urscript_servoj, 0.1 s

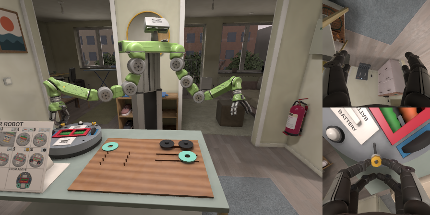R joints 102 23 46 44 118 149 82, -36 -708 95, 0 -1 -100, 42 -91 1, 20, tips 18 -17 146, 18 19 147, -18 7 143, -18 -7 143. L joints 37 31 -2 95 150 137 -8, 550 454 74, 41 -14 -90, 32 95 0, 126, tips 18 74 147, 18 -74 147, -18 -74 147, -18 74 147. Torso joints 646. Base. Camera 1123 -725 506, -77 55 -31, 59 81 -1
servoj([1.7753, 0.3954, 0.8083, 0.7746, 2.0631, 2.6082, 1.4344]) # right
rq_move(215) # right
set_thumb([0.018, -0.017, 0.146]) # right
set_index([0.018, 0.019, 0.147]) # right
set_middle([-0.018, 0.007, 0.143]) # right
set_ring([-0.018, -0.007, 0.143]) # right
servoj([0.6469, 0.5338, -0.0384, 1.6655, 2.6112, 2.3978, -0.1478]) # left
rq_move(0) # left
set_thumb([0.018, 0.074, 0.147]) # left
set_index([0.018, -0.074, 0.147]) # left
set_middle([-0.018, -0.074, 0.147]) # left
set_ring([-0.018, 0.074, 0.147]) # left
set_torso([0.646])
set_base([0.000, 0.000, 0.0000])

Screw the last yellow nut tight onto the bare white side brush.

servoj([1.7844, 0.3508, 0.8759, 0.7583, 2.0534, 2.6281, 1.8563]) # right
rq_move(245) # right
set_thumb([0.018, -0.009, 0.143]) # right
set_index([0.017, 0.004, 0.141]) # right
set_middle([-0.018, 0.006, 0.142]) # right
set_ring([-0.018, -0.006, 0.142]) # right
servoj([0.6468, 0.5402, -0.0435, 1.6711, 2.6029, 2.4107, -0.1545]) # left
set_torso([0.643])
set_base([0.000, 0.000, -0.0001])
